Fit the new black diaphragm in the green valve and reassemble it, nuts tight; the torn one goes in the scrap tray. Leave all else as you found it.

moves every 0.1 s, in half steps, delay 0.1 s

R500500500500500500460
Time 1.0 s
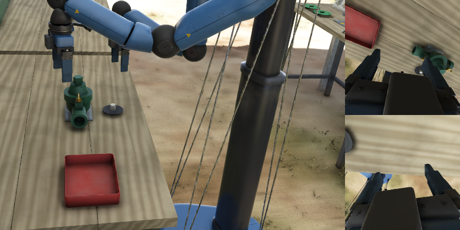C528 R461674667500600500454500589094e534640647 L429637554500600500454500589094e505603553

R496496487500504503460 L501500484500498503500
R489492469501508507460 L501498459500492508500
R480486446501514510500 L502498429501486507500
R471480424499522510500 L507500405500482503500
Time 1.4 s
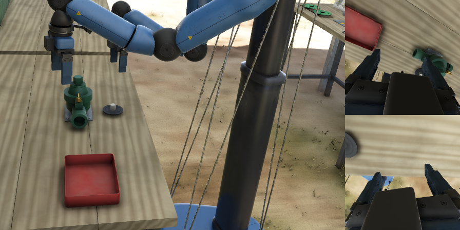C528 R459673662497600501458498591090e535640647 L429637548496600500451498587094e506605551

R466478413496526507460 L511500392500480500500
R464478411494526509467 L514500390500480500500
R466478410493526507500 L518500391500478500500
R464476408490526507500 L523500394499478499500
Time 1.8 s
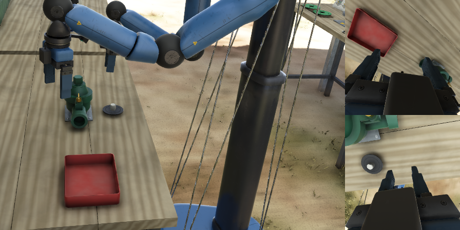C528 R452668643490600500477498597036e532640648 L432637524496600500438498578094e508605540

R466476410490526507500 L528500395499480499500
R466476410490526507500 L532498397499480501500
R466480407490526504500 L538498397499478501500
R466484407492526500500 L540500397500478500500
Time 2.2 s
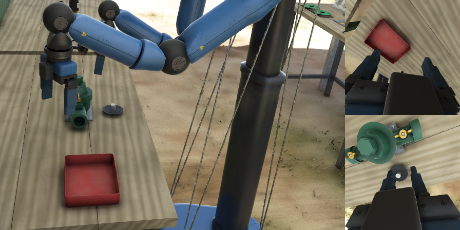C528 R444663623485599496497503600036e523640647 L438637501496600499426498567094e510605529

R466490407493526496500 L545500398500478500500
R467496408493526493500 L548500401500480500500
R468500410494526492500 L552500405499480499500
R471504412499524490500 L556498406499478499500
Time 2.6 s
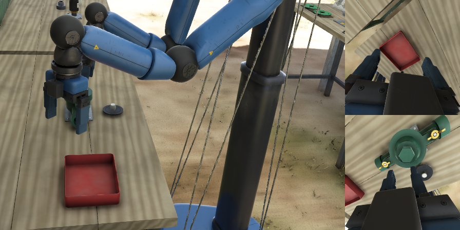C528 R437662602488599494517508598036e511638639 L448637478496600499416498554094e515605518

R478514431503520486500 L562498409500478500500
R488526458506514486500 L566500411500480500500
R496522482504506490500 L569500413500480500500
R500510497501502496500 L570498418500478500500
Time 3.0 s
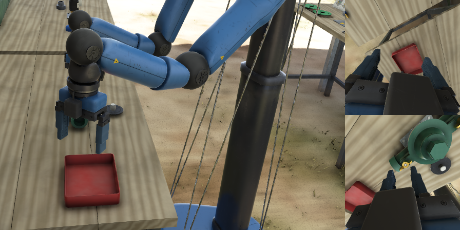C528 R433666589497600499530502595036e500634630 L462637458497600498408498540094e522605508

R501500501 L575496422499478499500
L577498425499480499500
L569500436501482499500
L552500453501486499500
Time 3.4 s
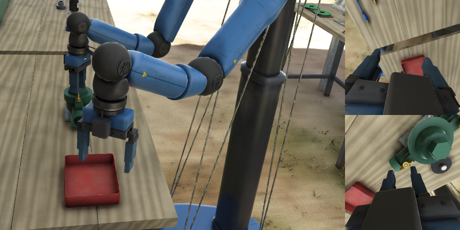C528 R433666589498600499531502595036e499633629 L479637441497600498403498525094e529605499

L531500472499492499500
L511500489
hold
L499498501500500500500
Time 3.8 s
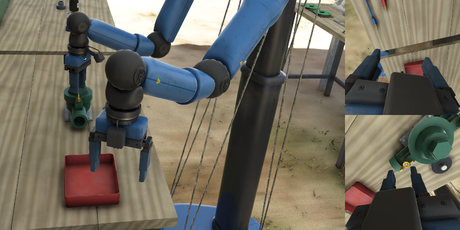C528 R433666589498600499531502595036e499633629 L484637435498600498402499519094e533605496

L500498503
hold
hold
R500502500500510500500
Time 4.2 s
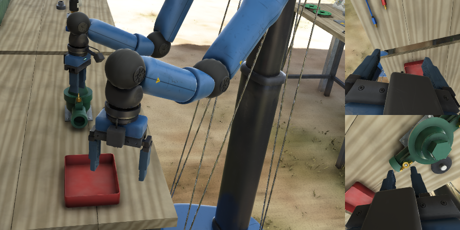C528 R433666589498600499531502595036e499633629 L484637436498600498402499519094e533605496

R500506503500526497500
R500510506500540497500
R501510507500550500500
R501512507500554500500
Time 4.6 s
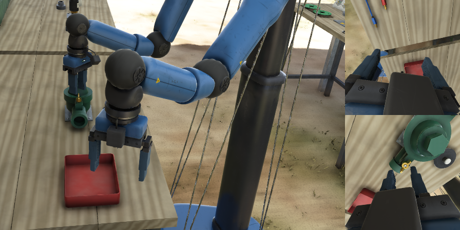C528 R433668590499600499552501586036e499633630 L484637436498600498402499519094e533605496

R503512506500554497500
R503516506500548497500
R501524504501538499491
R500530503500524500500
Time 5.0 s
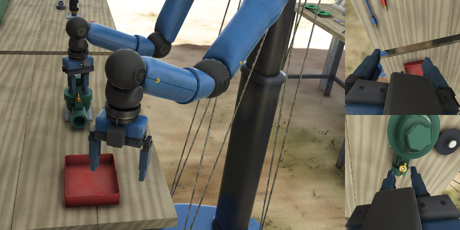C528 R434671591500600500580500560036e500634631 L484637436498600498402499519094e533605496

R500532500500510500464
R501524501
hold
R500514500
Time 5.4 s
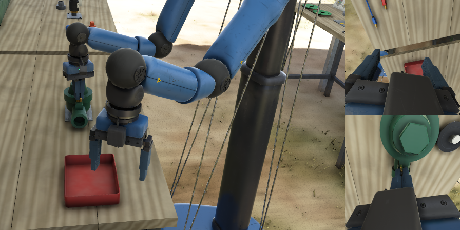C528 R434675591500600500585500553004e500634631 L485636436498600498402498519094e533604496

hold
R500514500500470500500
R500514500500428500500
R500514500500400500500
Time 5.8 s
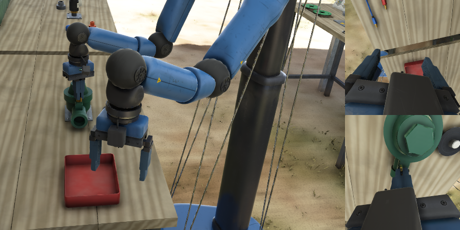C528 R434675591500600500575500566003e500634631 L485637436498600498402499519094e533605496

R500514500500392500535
R500516500501390499500
R500516500501392499539
R500516500500420500500
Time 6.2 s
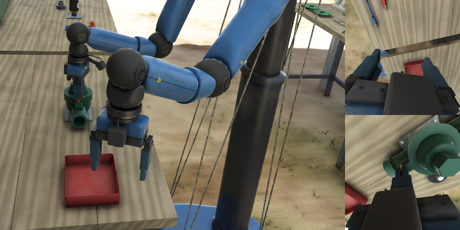C528 R434675592500600501505499600007e500634631 L485637436498600498402498519094e533605496

R500516492497460500500
hold
hold
R486496486
